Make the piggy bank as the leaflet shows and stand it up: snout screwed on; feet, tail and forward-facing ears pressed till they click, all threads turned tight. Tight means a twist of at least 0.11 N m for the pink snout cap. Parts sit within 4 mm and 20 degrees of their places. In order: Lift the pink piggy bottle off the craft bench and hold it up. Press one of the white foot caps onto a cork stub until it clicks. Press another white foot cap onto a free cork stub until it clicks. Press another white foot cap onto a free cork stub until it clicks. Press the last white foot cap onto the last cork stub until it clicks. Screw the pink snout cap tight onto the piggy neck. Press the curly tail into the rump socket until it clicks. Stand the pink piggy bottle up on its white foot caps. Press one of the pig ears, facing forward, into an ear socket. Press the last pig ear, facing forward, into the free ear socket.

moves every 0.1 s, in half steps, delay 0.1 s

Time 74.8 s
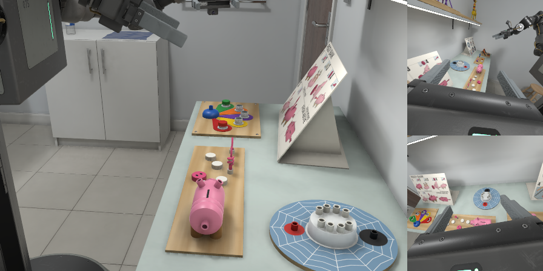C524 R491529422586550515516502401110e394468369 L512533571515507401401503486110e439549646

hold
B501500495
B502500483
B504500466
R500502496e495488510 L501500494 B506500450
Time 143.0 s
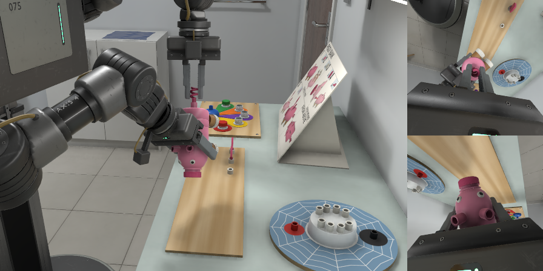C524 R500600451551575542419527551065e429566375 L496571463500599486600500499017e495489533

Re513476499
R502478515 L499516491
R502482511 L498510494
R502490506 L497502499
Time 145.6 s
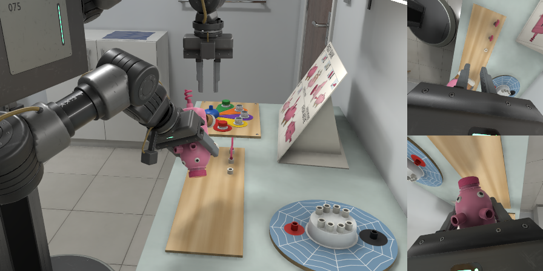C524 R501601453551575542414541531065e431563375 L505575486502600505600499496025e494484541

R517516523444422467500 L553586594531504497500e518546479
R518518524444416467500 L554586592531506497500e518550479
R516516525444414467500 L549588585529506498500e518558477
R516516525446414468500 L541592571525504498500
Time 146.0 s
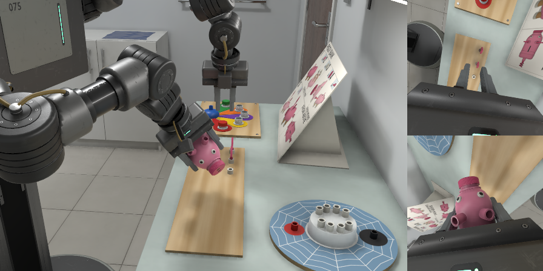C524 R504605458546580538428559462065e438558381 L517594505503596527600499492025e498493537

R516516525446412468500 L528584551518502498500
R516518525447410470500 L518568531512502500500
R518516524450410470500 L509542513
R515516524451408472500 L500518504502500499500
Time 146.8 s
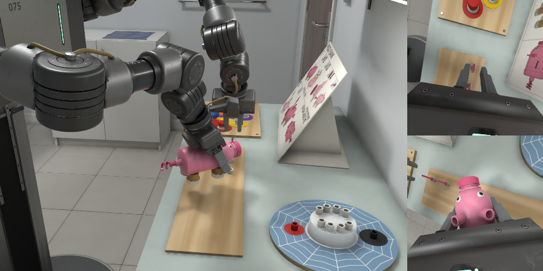C524 R512613468536588531548511413065e451546396 L522611515504592539599500490025e502509533

R504540507485466491500
R502526503493484497500
R500512500
L500500500
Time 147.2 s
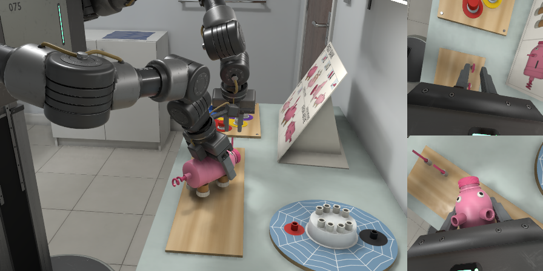C524 R513620470534589530566500425065e453547400 L522611515504592539599500490025e502509533

hold
hold
hold
R500504500499500498500 L498514501
R500510500497500499500 L497532499
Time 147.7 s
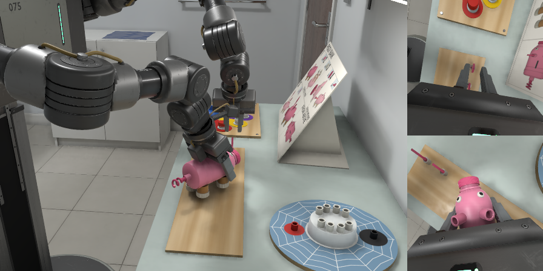C524 R513621470534589530566500424065e453547401 L522611515504592539599500490025e502509533

R498514501 L500546500
R497516499498498501500 L500550500
R497512499 L500540500
R500504500500500500519 L500524500500500500475
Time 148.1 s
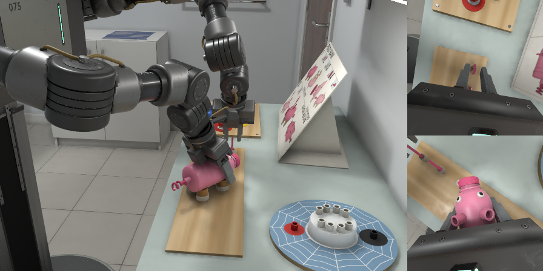C524 R512624470534590529566499425065e453548401 L522620515504592539599500490025e503516531

L500512500
hold
L500500500
hold
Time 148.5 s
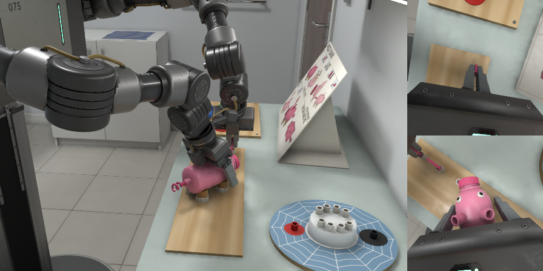C524 R512624470534590528566499425084e453549402 L522624515504592539599500490005e503519530

hold
R498500501 L500496500
R492494495504500495500 L500484500
R484486486510500489500 L499468498500502500500
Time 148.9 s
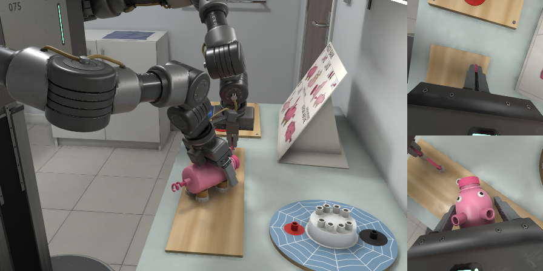C524 R512624470534590529566499425084e453549402 L522623515504592539599500490004e503518531

R470478472519500481500 L499448491499510506500
R455474460524498475500 L499436479498522511500
R449482454524498475500 L500438460496544519500
R455492460521500477460e415538412 L501448442494566528500
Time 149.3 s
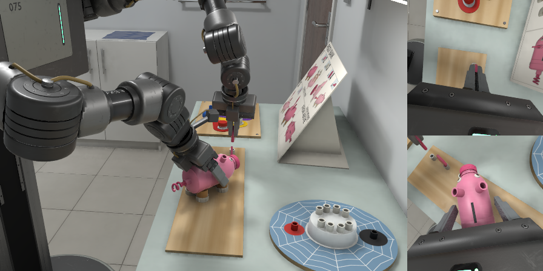C524 R505620463546579540566499425084e444553386 L522612512503593537597505478004e502511532

R472500475514500484460e441528445 L504454429490582533500e482470471
R486502490507500493460e469516474 L504456421487592535500e481474470
R497502499503500498460e487508491 L502460418487598535500e479482464
R500502500502500499490 L499462413485602533500e479486464
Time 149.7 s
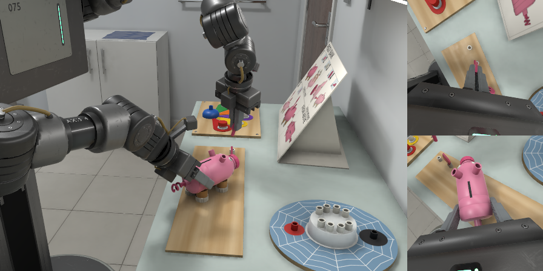C524 R500619459553571546566499425065e431559373 L523601495501596527555523420004e497503523

R500502500500500500490 L494472409483602530500e481498460
R500502500500500500490 L492480406484604527500e480508458
L489488405482604523500e480514454
L486490407481602522500e477512453
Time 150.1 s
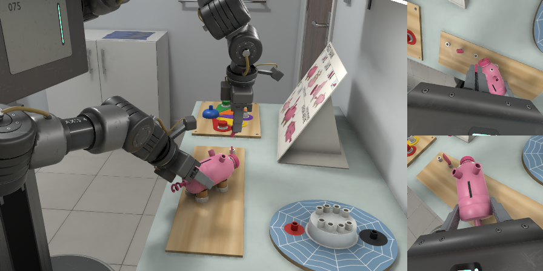C524 R500619458554571546566499425065e431559373 L521596478498598518490518402004e493503516

L483498418482594516500e481518460
L484506434485578510500e485516469
L486516456488558508500e494520483
L488518477492536505500e503518498
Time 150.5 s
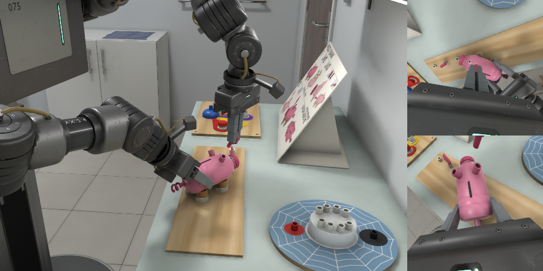C524 R500619458554570546566499425065e430559373 L518596461495600509433503426004e489506507

L492516491e507514503
L498508501e505506504
L499502503500500500500
hold
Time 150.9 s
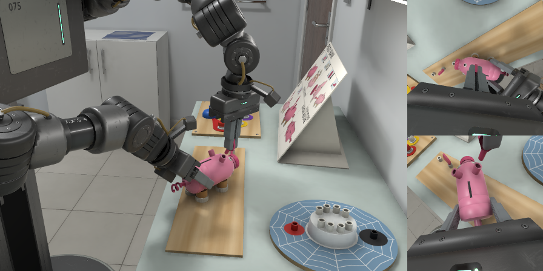C524 R500619458553571546566499425065e430559373 L517599460494600506425500433004e490509507

hold
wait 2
L497506502501500497500
L492512503
L492516505
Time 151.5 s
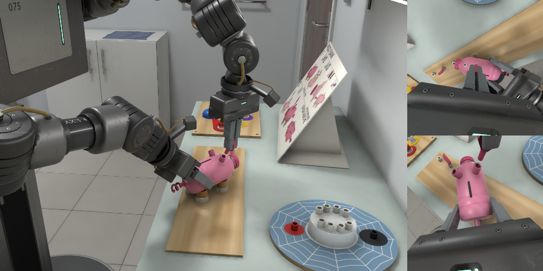C524 R500619458553571546566499425065e430559373 L516600460495600507425501434004e490509507

L494518506
L493520507
L493520507
L493518507
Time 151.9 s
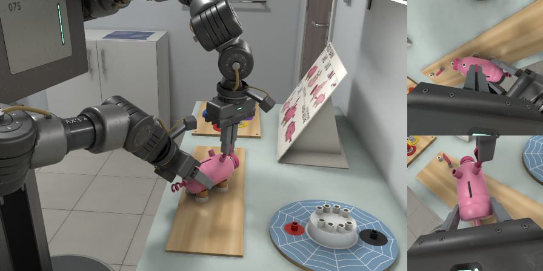C524 R500619459553571546566499425065e431559373 L515603461495600507425501434004e491511509

L495516508
L494520509501500502500
L493522507504500502500
hold
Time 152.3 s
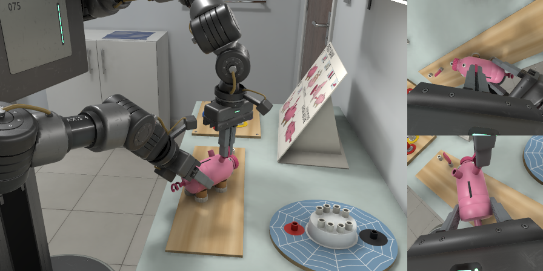C524 R499619459552571546567499426065e431558373 L514605462496600506425501433004e492511510

L494518506
L497510502501500502500
L500502500
L502498496500500500500
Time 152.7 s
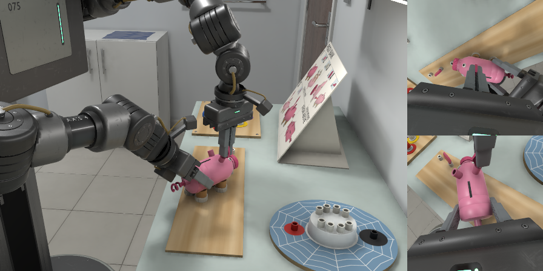C524 R499619459552571546567499426065e431558373 L514605462496600507426501433004e492511510

L504494495
L502492496
L502494499
hold
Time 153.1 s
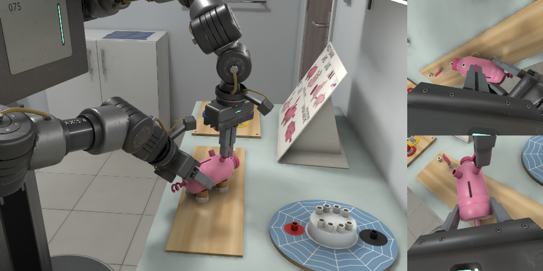C524 R500619458554570547566499425065e430559373 L514604461496600507425502433004e492511509

hold
L500496500500500500521
hold
hold
L500500500
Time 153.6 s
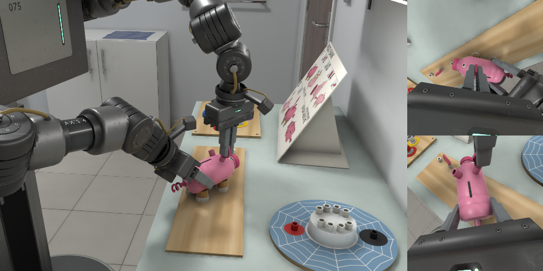C524 R500619458554570547566499425065e430559373 L515604461496600507425502433014e492511509

hold
hold
L502494496
L506480491
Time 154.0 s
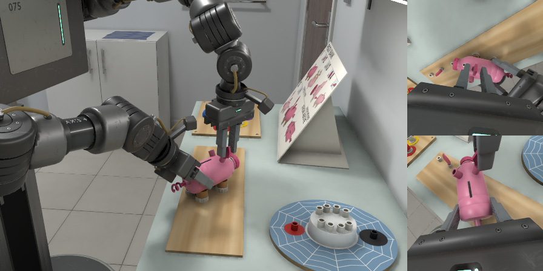C524 R500619458554571546566499425065e431559373 L515604461496600507425502433025e491511509

L512462490500494500500
L519448493502486499500
L523448509504468495500
L520458532507444493500
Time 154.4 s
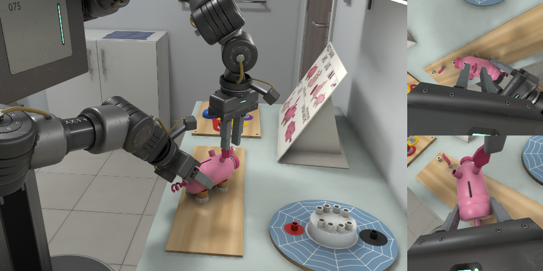C524 R500619458554571546566499425065e430559373 L517597460496600507429502430025e489508507

L519470556508420490500e518478536
L521474574510404486500e522472550
L520478580512398485500e518468555
L519484578511394484500e516470551
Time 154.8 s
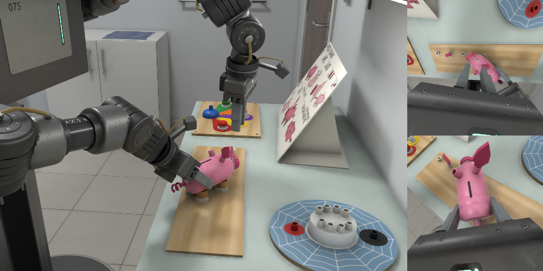C524 R500619458554571546566499425065e431559373 L522589470498599511475511404025e492503514

L511498573510394482500e517480549
L505514571510394479500e517492546
L497534566509394477500e520508542
L490552559508394476500e521522536
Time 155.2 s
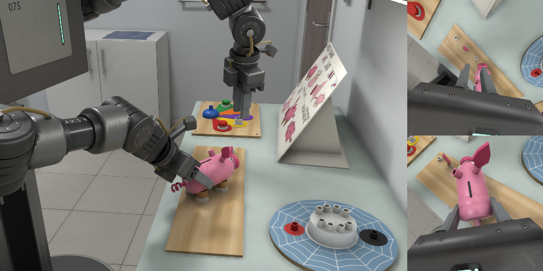C524 R500619458554571546566499425065e430559373 L524589486500598518551515415025e496498524

L486566552508400476500e520532528
L486574545507414477500e522548519
L488574534505436482500e519550514
L493566519502460489500
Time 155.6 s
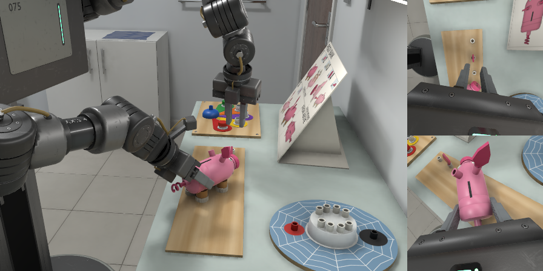C524 R500619458554571546566499425065e431559373 L522602497502597524595505470025e500505531

L496544509501480494500
L498522504501492497500
hold
hold
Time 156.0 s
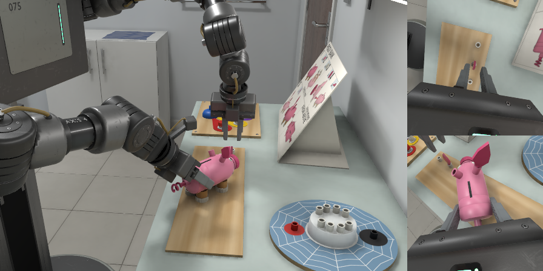C524 R500619458553571546566499425065e431559373 L521612500503597526599500489025e502512531

hold
L500514500
L500532500500498500500
L500546500
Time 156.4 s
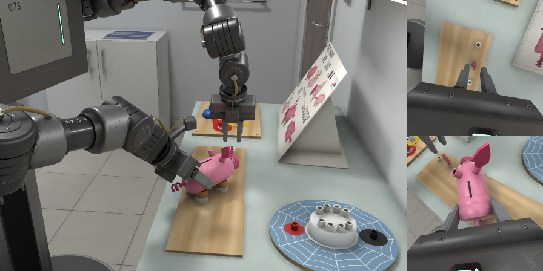C524 R500619458554571546566499425065e431559373 L521615500503596526599500490025e502515531

L502548499498498501500
L500540500
L501526502500500500475
L500512500
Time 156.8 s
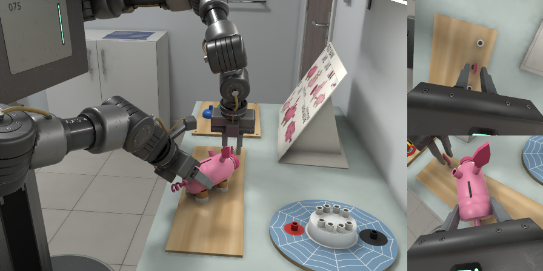C524 R500619458553571546566499425065e431559373 L521623500502597526600500491025e503520530

L500504500
hold
L500498500
L500486500
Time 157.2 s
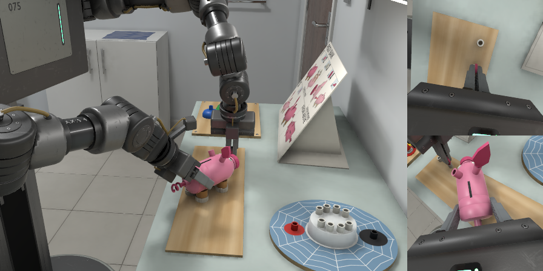C524 R500619458554571546566499425065e431559373 L521623500502597526600500490004e503522530

L500470500
L498450497497510499500
L493440493493522500500
L488450484488544500500e499444532
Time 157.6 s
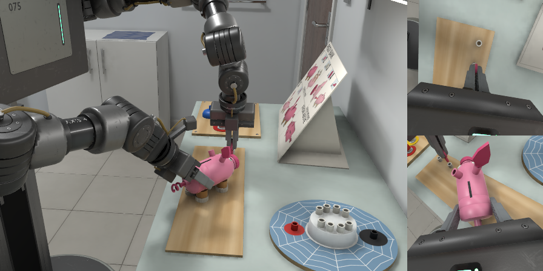C524 R500619458553571546566499425065e431559373 L520616499504597524599500485004e503517531

L482468479485562498500e499452536
L479476471482580495500e500456540
L475476468482590490500e500462540
L474476467483594485500e498464537
